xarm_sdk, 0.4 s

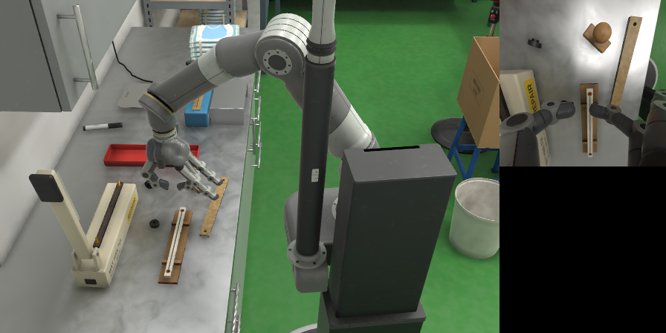R 260 473 1002, 0 -1 -100, -23 -97 1, 21, tips 0 -24 158, 30 121 160, 0 20 160, -30 121 160. Base. Camera -863 333 1980, 77 -5 -63, -8 -100 -2
arm.set_servo_cartesian([260.4, 473.0, 1001.9, 179.5, 0.1, -13.1])
arm.set_gripper_position(116)
arm.move_thumb(0.0, -23.9, 157.7)
arm.move_index(30.3, 121.1, 160.2)
arm.move_middle(0.0, 20.3, 159.5)
arm.move_ring(-30.3, 121.5, 159.9)
base.move(0.0, 0.0, 0.0)

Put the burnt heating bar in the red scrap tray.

arm.set_servo_cartesian([245.0, 569.1, 1023.1, 180.3, 0.1, -10.8])
arm.set_gripper_position(118)
arm.move_thumb(0.0, -23.7, 157.7)
arm.move_index(30.3, 125.4, 156.6)
arm.move_middle(0.0, 21.5, 159.6)
arm.move_ring(-30.3, 126.6, 155.8)
base.move(-0.1, 0.0, 0.0)
